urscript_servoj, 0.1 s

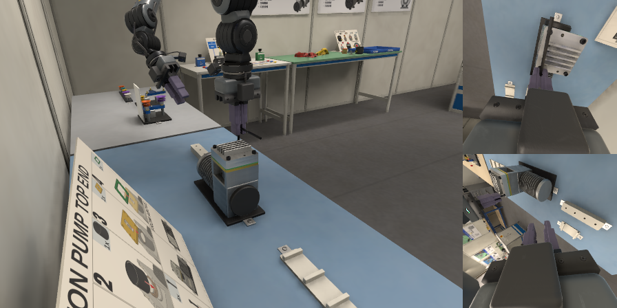R joints 59 86 -99 115 -35 24 115, 299 -293 227, 0 71 -70, 0 -70 -71, 20. L joints 94 -4 -127 101 -53 -3 -96, 346 -27 197, 0 0 -100, 94 -33 0, 4. Torso joints 656. Base. Camera 854 408 434, -67 -61 -42, -66 75 -3
servoj([1.0327, 1.4950, -1.7336, 2.0062, -0.6167, 0.4142, 2.0034]) # right
rq_move(202) # right
servoj([1.6449, -0.0677, -2.2097, 1.7666, -0.9240, -0.0445, -1.6831]) # left
rq_move(243) # left
set_torso([0.656])
set_base([0.000, 0.000, 0.0000])

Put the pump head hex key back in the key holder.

servoj([1.6573, -0.0287, -2.1688, 1.8036, -0.9465, -0.0448, -1.5742]) # left
rq_move(255) # left
set_base([0.000, 0.000, -0.0002])
